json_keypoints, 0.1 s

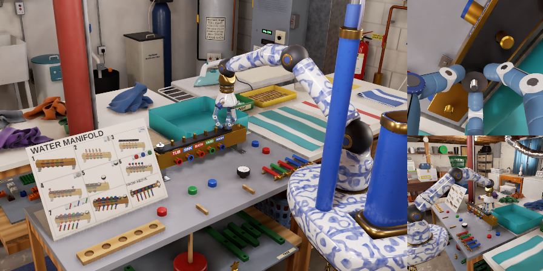R 564 281 138, -2 0 -100, 90 43 -2, 25, tips 0 -21 147, 18 9 148, -18 11 147. Base. Camera -1051 790 856, 88 -23 -41, -24 -97 2
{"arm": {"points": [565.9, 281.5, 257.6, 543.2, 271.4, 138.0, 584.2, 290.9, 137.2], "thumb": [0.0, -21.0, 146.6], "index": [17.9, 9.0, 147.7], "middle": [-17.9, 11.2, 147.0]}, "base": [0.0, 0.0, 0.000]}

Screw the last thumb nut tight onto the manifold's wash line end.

{"arm": {"points": [565.4, 280.0, 257.3, 549.7, 276.6, 137.5, 576.7, 283.6, 137.0], "thumb": [0.0, -3.0, 138.6], "index": [-4.1, -2.0, 134.7], "middle": [1.1, -0.8, 135.0]}, "base": [0.0, -0.1, 0.000]}
